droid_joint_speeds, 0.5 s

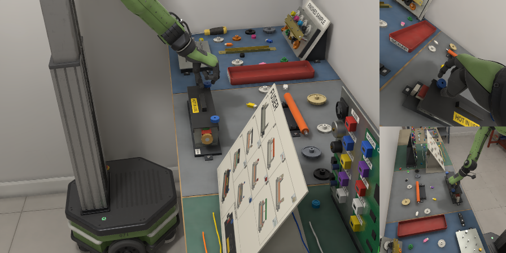R joints -54 96 119 -30 99, 366 -386 99, -1 2 -100, 100 -6 -1, 11, tips 3 31 124, 27 69 125, 6 45 77, -10 40 69. Torso joints 826. Base. Camera 158 -1817 843, 8 84 -53, 99 -14 -6

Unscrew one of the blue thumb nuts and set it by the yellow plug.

[0.00, 0.00, 0.00, 0.00, 0.00, 1.00, 0.012, 0.016, -0.001, -0.012, -0.017, 0.000, 0.000, 0.000, 0.000, 0.000, 0.000, 0.000, 0.000, 0.000, 0.000, 0.000]
